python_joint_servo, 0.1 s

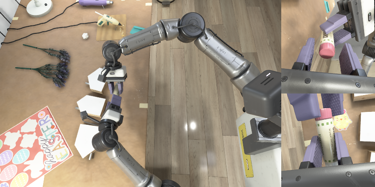R joints -61 144 58 67 -25 75 -69, 627 -215 915, -4 63 -77, 100 -2 -7, 27. L joints 74 -3 -40 59 -81 66 -166, 630 -156 925, -4 -97 -25, -50 -20 84, 50. Torso joints 129. Camera 444 143 1676, 9 -41 -91, -100 -5 -8
right.servo_j([-1.061, 2.513, 1.021, 1.176, -0.445, 1.312, -1.209])
right.gripper.move(0.027)
left.servo_j([1.287, -0.056, -0.702, 1.038, -1.417, 1.145, -2.900])
left.gripper.move(0.050)
torso.move(0.129)

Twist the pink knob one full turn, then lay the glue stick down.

right.gripper.move(0.024)
left.servo_j([1.286, -0.056, -0.702, 1.038, -1.418, 1.144, -2.901])
left.gripper.move(0.035)
